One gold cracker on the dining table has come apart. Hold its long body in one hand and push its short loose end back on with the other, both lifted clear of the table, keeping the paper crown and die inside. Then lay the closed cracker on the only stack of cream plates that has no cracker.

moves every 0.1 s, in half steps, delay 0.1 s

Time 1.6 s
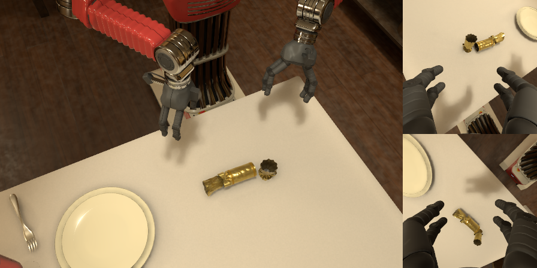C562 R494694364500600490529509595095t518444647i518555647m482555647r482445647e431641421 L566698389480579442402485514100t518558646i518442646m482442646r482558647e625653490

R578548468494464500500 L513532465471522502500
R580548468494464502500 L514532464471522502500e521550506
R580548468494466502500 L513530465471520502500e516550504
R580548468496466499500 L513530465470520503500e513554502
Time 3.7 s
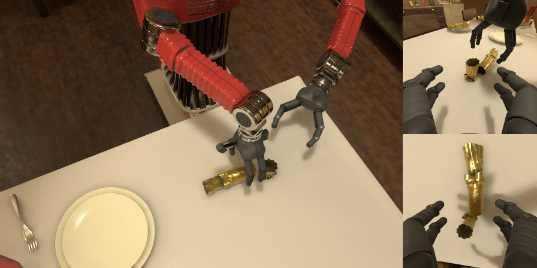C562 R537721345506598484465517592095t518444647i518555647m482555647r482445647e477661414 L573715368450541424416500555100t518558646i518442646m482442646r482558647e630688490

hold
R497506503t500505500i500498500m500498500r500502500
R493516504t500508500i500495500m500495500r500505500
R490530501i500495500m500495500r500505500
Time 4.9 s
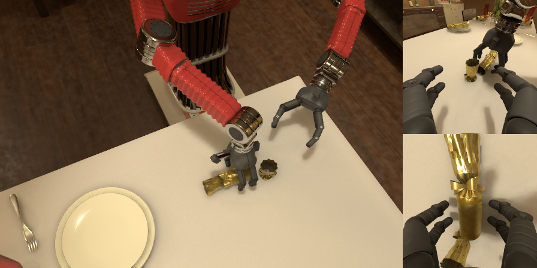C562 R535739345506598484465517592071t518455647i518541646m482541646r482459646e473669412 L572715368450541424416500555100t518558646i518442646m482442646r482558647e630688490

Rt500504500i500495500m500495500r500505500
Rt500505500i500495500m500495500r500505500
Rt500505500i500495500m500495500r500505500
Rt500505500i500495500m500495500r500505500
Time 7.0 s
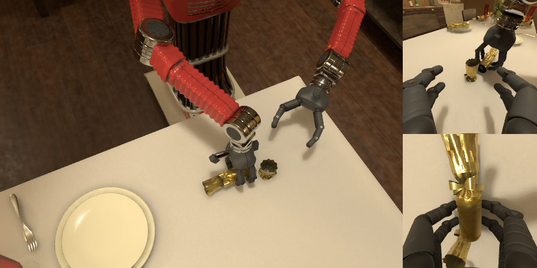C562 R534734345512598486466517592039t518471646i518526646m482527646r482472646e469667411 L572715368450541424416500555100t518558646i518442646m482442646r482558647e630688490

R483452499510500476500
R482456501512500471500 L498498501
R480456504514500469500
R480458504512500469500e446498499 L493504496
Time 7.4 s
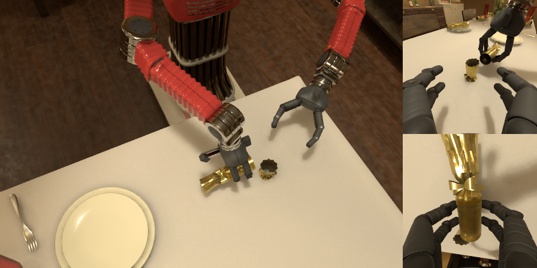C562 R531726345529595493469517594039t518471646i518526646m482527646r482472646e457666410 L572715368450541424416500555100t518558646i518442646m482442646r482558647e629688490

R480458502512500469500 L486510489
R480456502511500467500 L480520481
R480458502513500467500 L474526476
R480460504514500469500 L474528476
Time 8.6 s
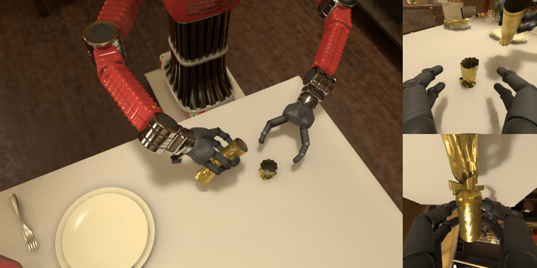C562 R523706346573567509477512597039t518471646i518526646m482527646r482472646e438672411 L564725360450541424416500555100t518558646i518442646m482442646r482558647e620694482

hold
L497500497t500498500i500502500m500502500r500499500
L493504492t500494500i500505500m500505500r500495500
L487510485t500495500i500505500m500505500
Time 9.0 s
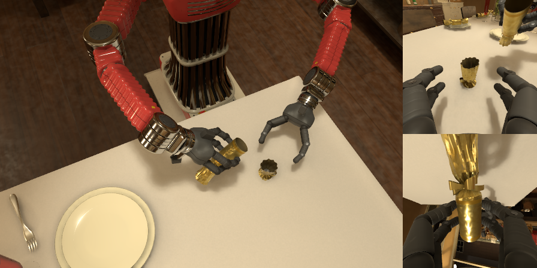C562 R523706346573567509477512597039t518471646i518526646m482527646r482472646e438672412 L563726358450541424416500555096t518556646i518444646m482444646r482557647e618695481

L486514479i500505500m500505500r500495500
L482516476t500499500i500505500m500506500r500495500
L481516472t500499500i500506500m500506500r500495500
L482514474t500498500i500506500m500506500r500495500
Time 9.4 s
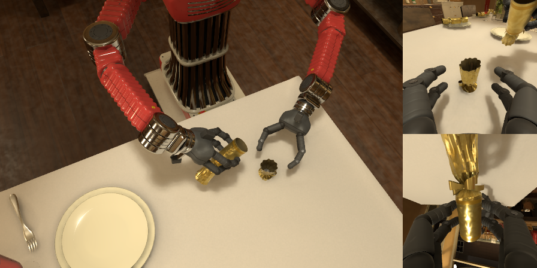C562 R523706346573567509477512597039t518471646i518526646m482527646r482472646e438672412 L560729354450541424417500555088t518553646i518449646m482449646r482551647e610699477

L482512476t500497500i500505500m500506500r500495500
L486508481t500496500i500505500m500505500r500495500
L490504486t500496500i500505500m500505500r500495500
L493500492t500496500i500505500m500505500r500495500
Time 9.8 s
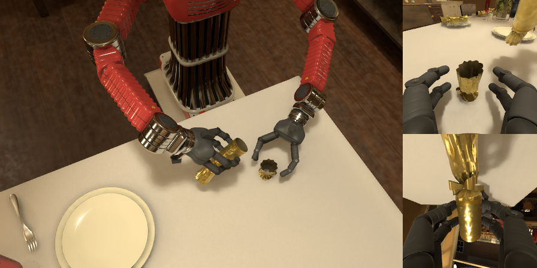C562 R523706346573567509477512597039t518471646i518526646m482527646r482472646e438672412 L557732349450541424417500555078t518549646i518455646m482456646r482546647e603701473

Lt500496500i500505500m500505500r500495500
Lt500496500i500505500m500505500r500495500
Lt500496500i500505500m500505500r500495500
Lt500495500i500505500m500505500r500495500
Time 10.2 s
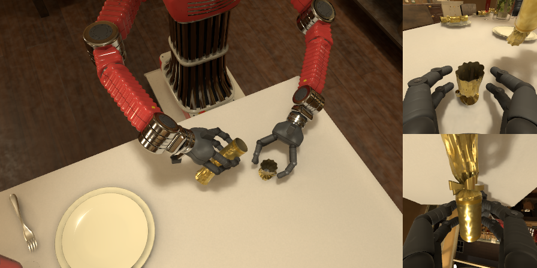C562 R523706346573567509477512597039t518471646i518526646m482527646r482472646e438672412 L556733348450541424416500555067t518544646i518461646m482461646r482540647e602701473

Lt500495500i500505500m500505500r500495500
Lt500495500i500505500m500505500r500495500
Lt500495500i500505500m500505500r500495500
Lt500495500i500505500m500505500r500495500
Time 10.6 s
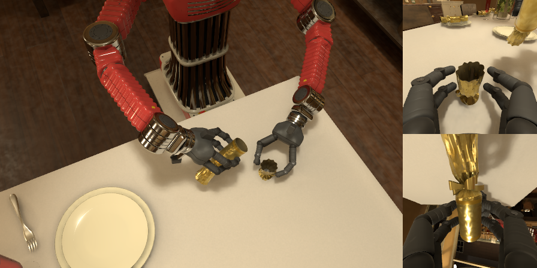C562 R523706346573567509477512597039t518471646i518526646m482527646r482472646e438672411 L556733348450541424416500555054t518537646i518467646m482468646r482534647e602701473

Lt500495500i500505500m500505500r500495500
Lt500495500i500505500m500505500r500495500
Lt500495500i500505500m500505500r500495500
Lt500495500i500505500m500499500r500499500
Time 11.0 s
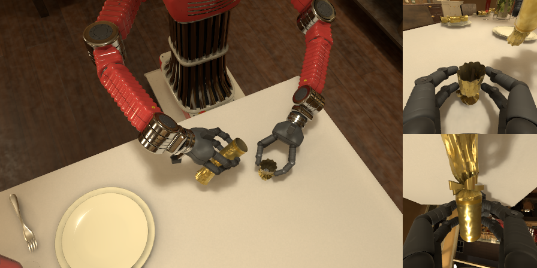C562 R523706346573567509477512597039t518471646i518526646m482527646r482472646e438672411 L556733348450541424416500555044t518532646i518472647m482472647r482530647e602701473

Lt500498500i500503499m500503499r500496499
Lt500495498i500510497m500511497r500489497
Lt500490497i500516495m500518495r500483495
Lt500489497i500517495m500518495r500482495
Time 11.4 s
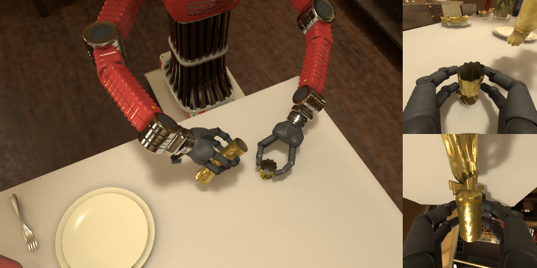C562 R523706346573567509477512597039t518471646i518526646m482527646r482472646e438672411 L556733348450541424416500555041t518530646i518474646m482473646r482529646e602701473

hold
hold
L501490502
L499480502i500515496
L497464503499500502500
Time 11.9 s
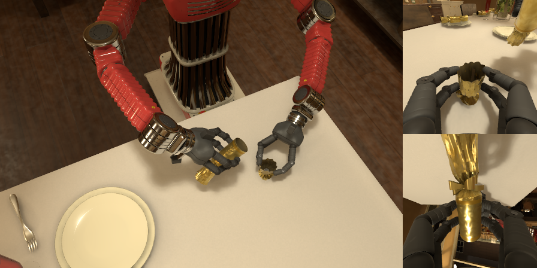C562 R523706346573567509477512597039t518471646i518526646m482527646r482472646e438672411 L557732348450541424416500555040t518530646i518474646m482474646r482528646e603700473

L497452505496500507500
L497442509494500514500
L494434514491502519500
L492432517488502524500
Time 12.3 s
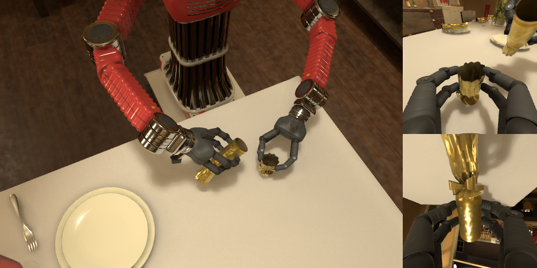C562 R523706346573567509477512597039t518471646i518526646m482527646r482472646e438672412 L556721349447534423417495555040t518530646i518474646m482474646r482528646e607698475

L491430517488500531500
L489432518486500531500
L489432520486500531500
L489432520486500531500
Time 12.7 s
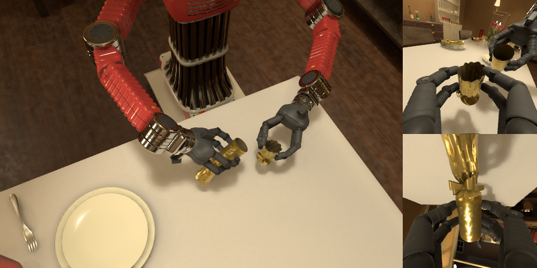C562 R523706346573567509477512597039t518471646i518526646m482527646r482472646e438672411 L554706352441515420419482556040t518530646i518474646m482474646r482528646e611703479

L487432519486500531500
L486440515486500529500
L482444510487500527500
L476452503490500524500
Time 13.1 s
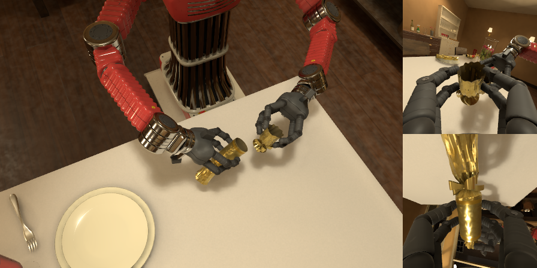C562 R523706346573567509477512597039t518471646i518526646m482527646r482472646e438672412 L550690356441491420425469559040t518530646i518474646m482474646r482528646e609710480

L470460496491500519500
L469472495492500515500
L473480493495500512500
L479486494496500507500
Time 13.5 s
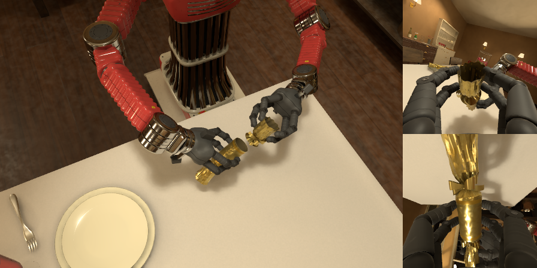C562 R523706346573567509477512597039t518471646i518526646m482527646r482472646e438672411 L545684354442481421429463560040t518530646i518474646m482474646r482528646e601714478

L486488496497500503500
hold
hold
hold
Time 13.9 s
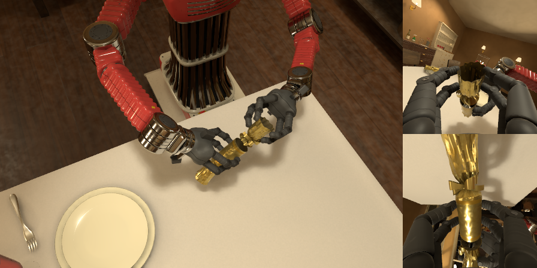C562 R523706346573567509477512597039t518471646i518526646m482527646r482472646e438672411 L543683353443478421430462561040t518530646i518474646m482474646r482528646e598715477

L498498501501500502500
L496502501
L494506500501502502500
L493508498
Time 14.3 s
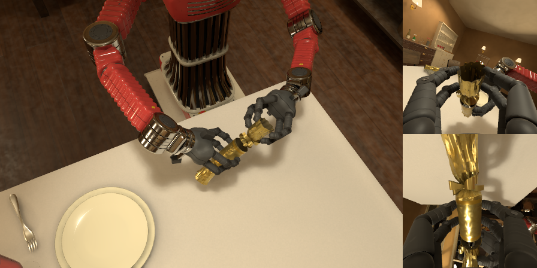C562 R523706346573567509477512597039t518471646i518526646m482527646r482472646e438672411 L542684353442478421431461561040t518530646i518474646m482474646r482528646e597716477

L493510496501502502500
L491508497
L491508497
L489508499
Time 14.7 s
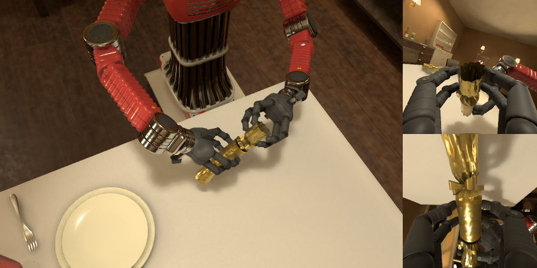C562 R523706346573567509477512597039t518471646i518526646m482527646r482472646e438672411 L540687352442478422432460562040t518530646i518474646m482474646r482528646e593718476

L489508499
L489510497
L487510498500500500500
R505490503499498498500 L487510500
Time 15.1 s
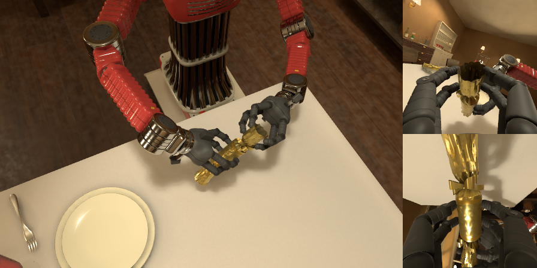C562 R522707346573568509477511597039t519471646i518526646m482527646r482472646e438672412 L539688351442477422432460562040t519530646i518474646m482474646r482529646e591719476

L487510500
hold
hold
L492504502
L497500503
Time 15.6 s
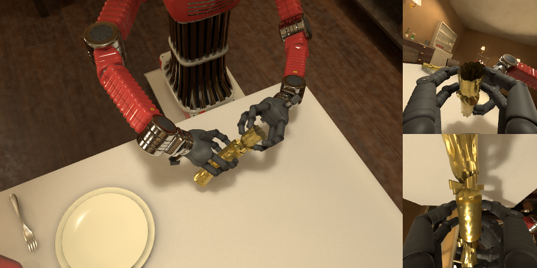C562 R522707346573568510477511597039t519471646i518526646m482527646r482472646e439672411 L539689351442477421432460562040t519530646i518474646m482474646r482529646e590719476

R508486506 L501494504
L504490507
L506488507
L506488505
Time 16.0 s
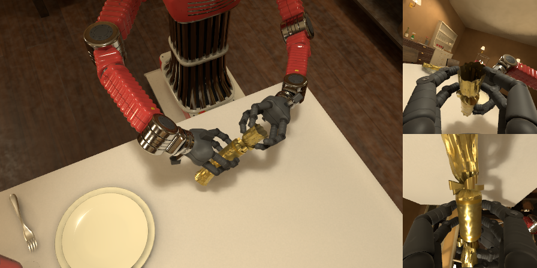C562 R523706346573567510476512596039t519471646i518526646m482527646r482472646e439672411 L540688352442478422432460562040t519530646i518474646m482474646r482528646e592718476

L506490505
hold
L503492503
hold
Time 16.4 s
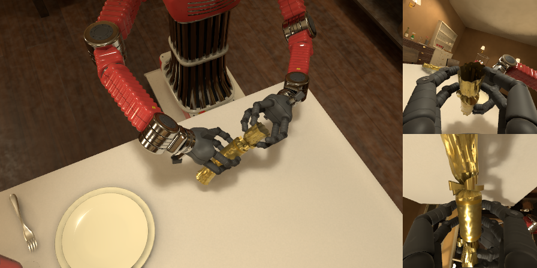C562 R523705346574567510476512596039t518471646i518526646m482527646r482472646e439672411 L541687352442478422432460562040t518530646i518474646m482474646r482528646e593718476

hold
L501494502t500491498i500511497m500512497r500486496
L499496502t500497499i500504499m500504499r500495499
L498498501t500501500i500499500m500499500r500501500
L498498501
L498498501t500501500r500501500
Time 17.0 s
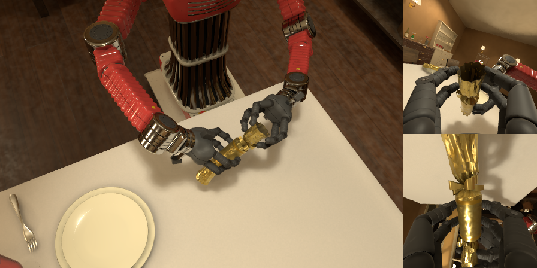C562 R523706346574567510476512596039t518471646i518526646m482527646r482472646e439672411 L540687352442478422432460562044t518532646i518472646m482472646r482530647e593718476

L499498502t500501500i500499500m500499500r500501500
L499498502t500503500i500497500m500497500r500503500
L499498504t500507500i500490500m500490500r500507500
L505500511t500510500i500488500m500488500r500510500
R498496501 L512502519t500511500i500487500m500487500r500512500
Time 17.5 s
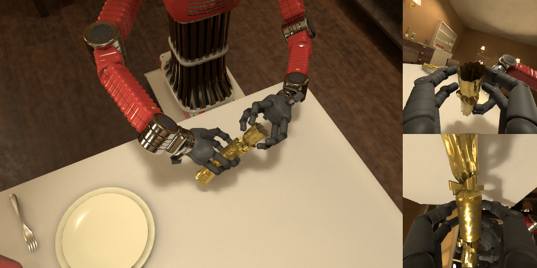C562 R523706346574567510476512596039t518471646i518526646m482527646r482472646e439672411 L541688353442478422432460562058t518539646i518465646m482464646r482536647e594719477

R489492499 L519504530t500511500i500487500m500488500r500512500e536510523
R479490494 L526506538t500510500i500489500m500489500r500511500e546512530
R462490486497504503500 L531506549t500505500r500507500
R450494477494506508500 L534506559
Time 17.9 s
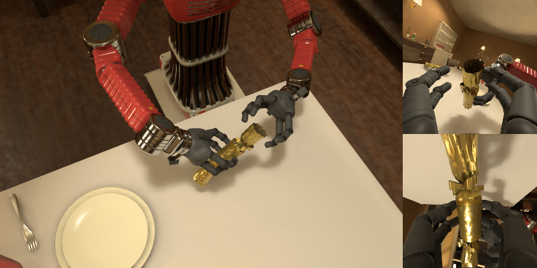C562 R518705344573568508477512597039t518471646i518526646m482527646r482472646e437671412 L546690361442478421432460561084t518551646i518451646m482451646r482549647e604721483

R435498471491510513500 L534498565
R425504466489514518500 L534494567
R420508461486518523500 L529492564
R419510459485520525500 L525490557
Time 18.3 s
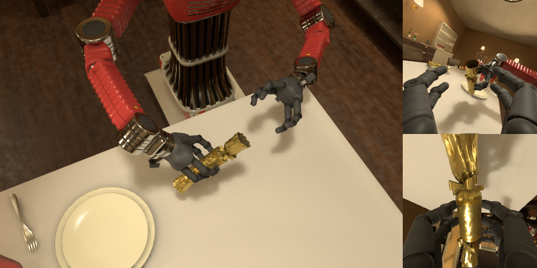C562 R502707336564577496485518597039t518471646i518526646m482527646r482472646e432669413 L554689375442478421432460561085t518551646i518450646m482450646r482550647e618722495

R420512461485520525500 L519490542
R417512460485520525500 L510492526
R417514458485520525500 L502494514
R419512459483520526500e481486508
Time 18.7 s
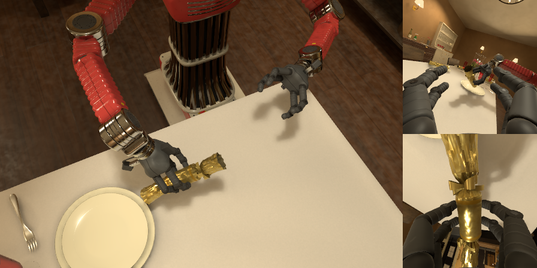C562 R486710327548585480494526596039t518471646i518526646m482527646r482472646e426666415 L557688381442478421432460561085t518551646i518450646m482450646r482550647e624720500

R419514459483520526500e485486506
R419512459485520525500
R419514459485520525500
R421516459485520525500
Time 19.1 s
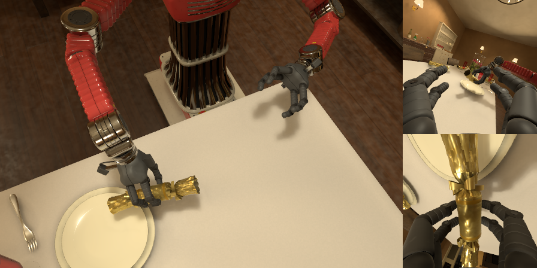C562 R468714318527589464503536593039t518471646i518526646m482527646r482472646e424664416 L557688381442478422432460562085t518551646i518450646m482450646r482550647e624721500

R421516459484518524500
R424520462485516521500
R427528465487516519500
R432534466490512515500
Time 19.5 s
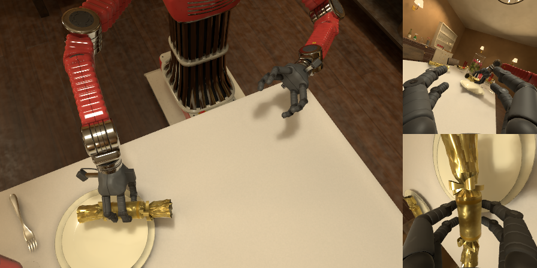C562 R450719308507588452508547588039t518471646i518526646m482527646r482472646e425666416 L557688381442478422432460562085t518551646i518450646m482450646r482550647e624721500

R441538470493508512500
R451540475495506510500
R466538483495506506500
R476534488497504503500
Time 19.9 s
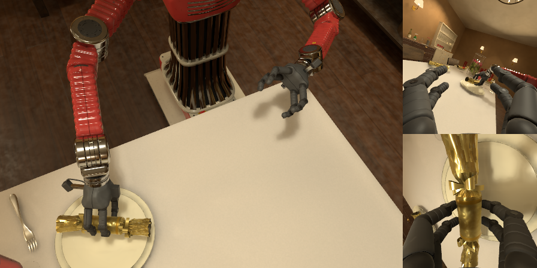C562 R437728302496585448509552585039t518471646i518526646m482527646r482472646e429673414 L557688381442478422432460562085t518551646i518450646m482450646r482550647e624721500

R488526495
R496520501
R499510502498500501500
R499506502
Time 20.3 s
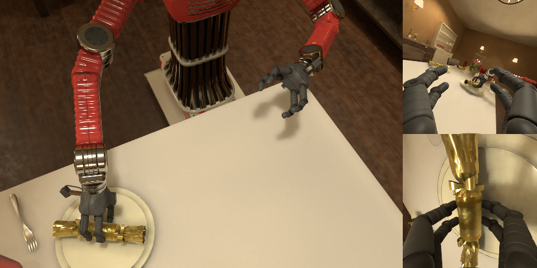C562 R435734301495585448509553584039t518471646i518526646m482527646r482472646e430676413 L557688381442478422432460562085t518551646i518450646m482450646r482550647e624721500

R500502500
hold
R501496502
hold
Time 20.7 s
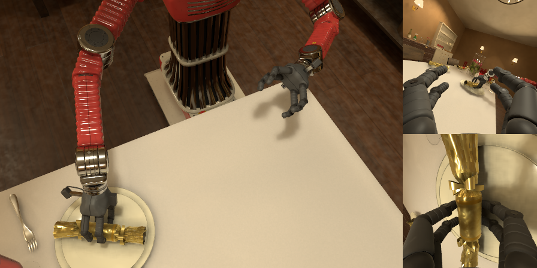C562 R435735301495585447509553584039t518471646i518526646m482527646r482472646e431676413 L557688381442478422432460562085t518551646i518450646m482450646r482550647e623721500

hold
Rt500507499i500487497m500487497r500513497
Rt500503499i500496499m500496499r500505499
Rt500499500i500501500m500501500r500499500
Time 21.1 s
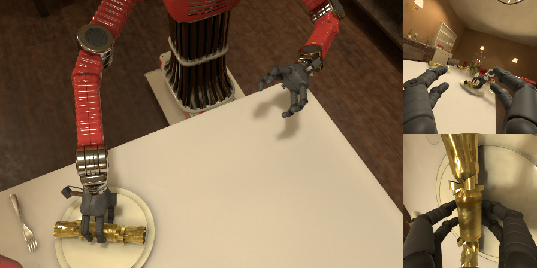C562 R435735301495585447509553584041t518470646i518527646m482528646r482471647e431676413 L557688381442478422432460562085t518551646i518450646m482450646r482550647e623721500

hold
hold
Rt500499500i500501500m500501500r500499500
Rt500497500i500503500m500503500r500498500
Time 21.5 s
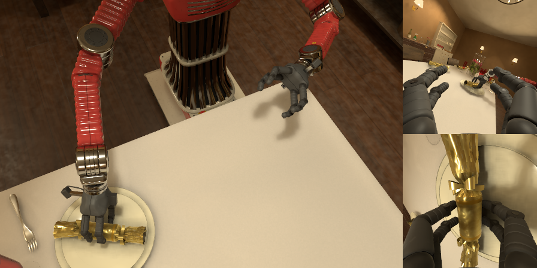C562 R435735301495585447509553584044t518469646i518529646m482529646r482470647e431676413 L557688381442478422432460562085t518551646i518450646m482450646r482550647e623721500

Rt500493500i500509500m500508500r500493500
Rt500490500i500511500m500510500r500490500
Rt500489500i500512500m500512500r500489500
Rt500489500i500511500m500511500r500489500
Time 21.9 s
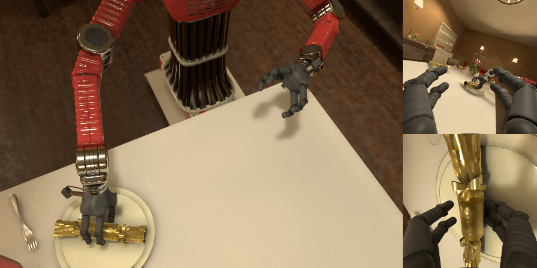C562 R435735301495585447509553584064t518459647i518539647m482539647r482461647e431676413 L557688381442478422432460562085t518551646i518450646m482450646r482550647e623721500

Rt500490500i500511500m500511500r500489500
Ri500509500m500509500
Rt500497500i500509500m500509500r500495500
Ri500508500m500508500
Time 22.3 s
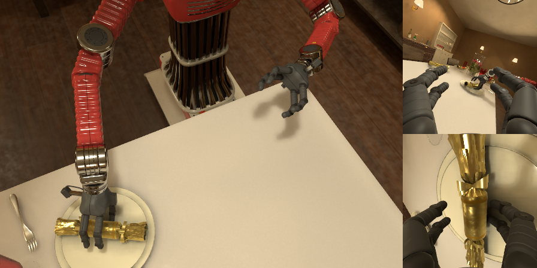C562 R435734301495585447509553584081t518450647i518546647m482547647r482450647e431676413 L557688381442478422432460562085t518551646i518450646m482450646r482550647e623721500

Ri500509500m500509500
Ri500509500m500509500
hold
Ri500509499m500509499
hold
R498504501i500509499m500509499
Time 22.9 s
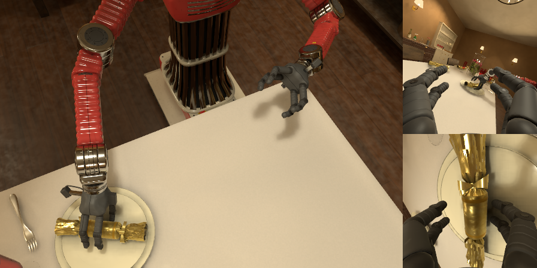C562 R435734301495585447509553584084t518450647i518550647m482550647r482450647e431676413 L557688381442478422432460562085t518551646i518450646m482450646r482550647e623721500

hold
R500504500
R499498502
R500490506
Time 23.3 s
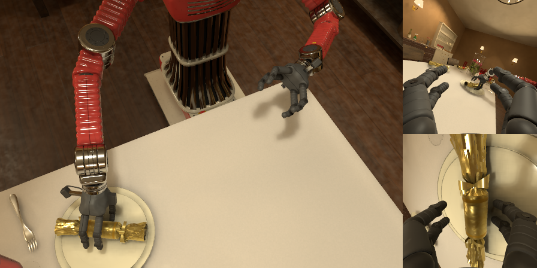C562 R435734301495585447509553584087t518450647i518552646m482552646r482450647e431676413 L557688381442478422432460562085t518551646i518450646m482450646r482550647e623721500

R500478515
R500464521i500500501m500501500
R503446530i500495501m500495501
R505434538i500494501m500494501e451450523
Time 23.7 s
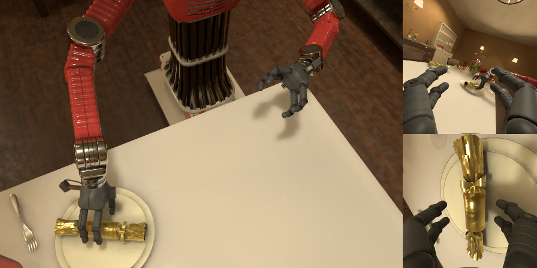C562 R436725306495585447509553584089t518450647i518554647m482555647r482450647e422670416 L557688381442478422432460562085t518551646i518450646m482450646r482550647e623721500

R503424545i500495500e449450526
R502420548m500497500
R503422545
R504428541
